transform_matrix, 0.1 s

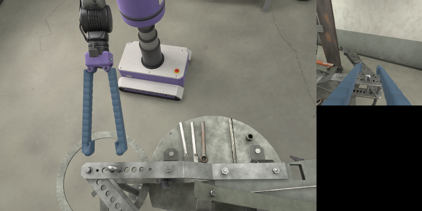R 189 -981 1151, 20 -85 -49, -97 -23 0, 80. Camera 476 -1116 1894, -18 39 -90, 97 23 -10
matrix: 0.114 -0.974 0.196 0.189 -0.473 -0.227 -0.852 -0.981 0.874 0.004 -0.486 1.151; gripper: 0.080

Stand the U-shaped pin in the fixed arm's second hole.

matrix: 0.115 -0.974 0.196 0.189 -0.471 -0.227 -0.853 -0.978 0.875 0.005 -0.484 1.159
